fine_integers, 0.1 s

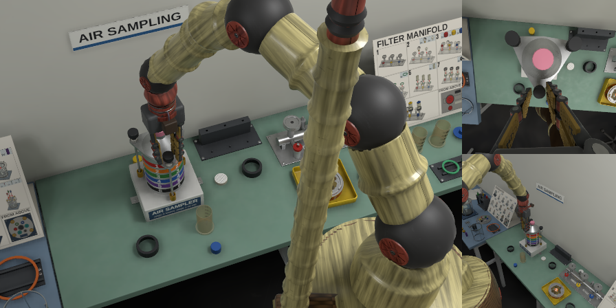R 481 456 258, 1 0 -100, 45 -89 0, 34. Base. Camera -508 321 1500, 62 -1 -78, -2 -100 1
48075,45640,25847,-30555,-7263,-105,3399,0,0,0

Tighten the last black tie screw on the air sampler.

48097,45568,25872,-30115,-8889,-30,3403,3,-4,0
